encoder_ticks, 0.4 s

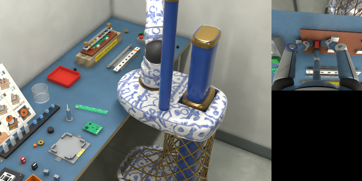R joints 57 43 -12 116 19 24 -146, 223 -374 28, -1 0 -100, 45 89 0, 27, tips 0 -22 147, 19 11 146, -18 10 146. Torso joints 579. Base. Camera -530 1265 1275, 37 -67 -64, -87 -48 0
2692,2534,1917,3363,2262,2318,391,27,0,-22,147,19,11,146,-18,10,146,579,0,0,2048

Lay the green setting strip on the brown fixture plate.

2675,2484,1897,3372,2242,2361,409,27,0,-21,146,19,10,147,-18,10,146,579,0,0,2048
